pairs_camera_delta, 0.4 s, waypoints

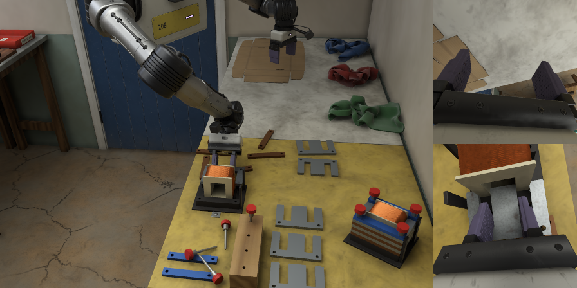R 20 73 1263, -9 96 -28, -98 -5 17, 39. L 252 -337 1648, 4 84 54, -67 42 -61, 94. Base. Camera 793, -4 -84 -54

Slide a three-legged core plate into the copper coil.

R: position x=-3 y=+11 z=-13 rotation rx=-0.2 ry=+0.0 rz=-0.1 grip=-10 | L: position x=+0 y=+0 z=+0 | base forward=+0 left=+0 turn_left=+0.0
